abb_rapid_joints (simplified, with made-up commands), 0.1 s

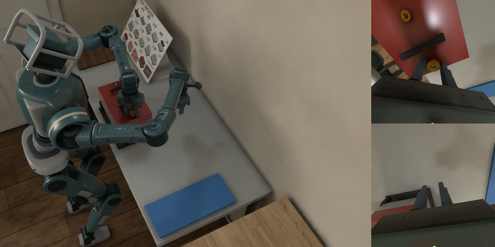R joints 99 35 -94 85 -82 92 50, 522 -175 996, 0 0 -100, -1 -100 0, 28. L joints 97 0 -89 99 97 -90 150, 327 -91 981, -1 0 -100, 77 -64 -1, 37. Torso joints 375. Base. Camera -24 -1195 2319, 31 55 -78, 89 -46 3
T_ROB_R: MoveAbsJ [99.4,35.2,-94.3,84.9,-82.5,91.6,50.0], v10, fine, tool0;
T_ROB_R: g_MoveTo 27.8;
T_ROB_L: MoveAbsJ [96.6,-0.2,-88.9,99.2,97.0,-90.1,149.9], v10, fine, tool0;
T_ROB_L: g_MoveTo 36.9;
Set_torso [375.4];
Set_base [0.0,0.0,0.0];

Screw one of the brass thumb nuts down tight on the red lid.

T_ROB_L: MoveAbsJ [96.6,-0.2,-89.0,99.2,97.0,-90.1,150.0], v10, fine, tool0;
T_ROB_L: g_MoveTo 0.0;
Set_base [0.1,0.0,0.0];
